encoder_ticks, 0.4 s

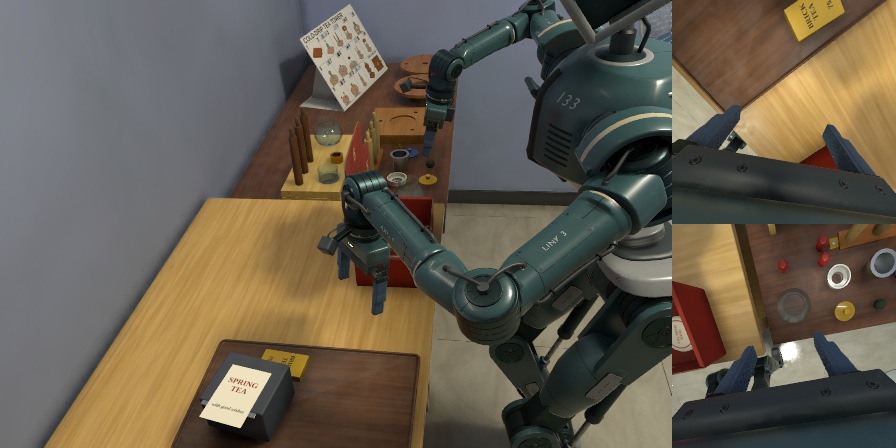R joints 97 94 -106 135 73 -75 49, 331 -365 136, 22 -2 -97, -12 -99 0, 75. L joints 68 36 -70 100 65 -100 91, 487 169 124, 12 8 -99, 55 -84 0, 110. Torso joints 404. Base. Camera 404 1023 878, 11 -81 -57, -99 -6 -10
3148,3122,842,3580,2883,1196,2608,75,2821,2459,1254,3184,2792,912,3083,110,404,0,0,2048

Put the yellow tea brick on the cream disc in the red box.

3148,3122,842,3580,2883,1195,2608,75,2879,2318,1254,2830,2688,901,3221,110,404,0,0,2048
